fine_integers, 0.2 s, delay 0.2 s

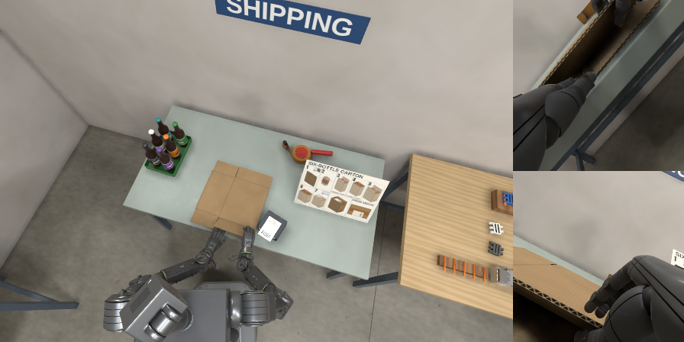R 444 -169 782, 69 11 -72, 72 -27 64, 20, tips 13 13 104, 18 44 106, 3 47 105, -10 46 103, -23 49 92. L 387 -18 714, 22 -3 -98, -88 42 -21, 25, tips 46 -87 63, 22 -121 81, 4 -129 85, -15 -122 81, -33 -102 74. Base. Camera 87 -218 2370, 40 -1 -91, -3 -100 0
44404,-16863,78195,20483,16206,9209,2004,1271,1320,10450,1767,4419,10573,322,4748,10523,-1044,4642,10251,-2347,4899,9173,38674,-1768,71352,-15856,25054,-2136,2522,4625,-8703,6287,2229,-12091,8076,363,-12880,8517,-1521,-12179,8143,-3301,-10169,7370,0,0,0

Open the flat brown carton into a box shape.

44432,-16860,78187,20484,16206,9197,0,1370,3519,10050,1664,3412,10193,320,4145,10333,-1048,3966,10259,-2354,4145,9176,38565,-1648,71054,-15917,25171,-1905,1022,4622,-8703,6288,2228,-11889,8247,464,-11978,9508,-1530,-12175,8149,-3393,-10322,7123,-2,-1,0
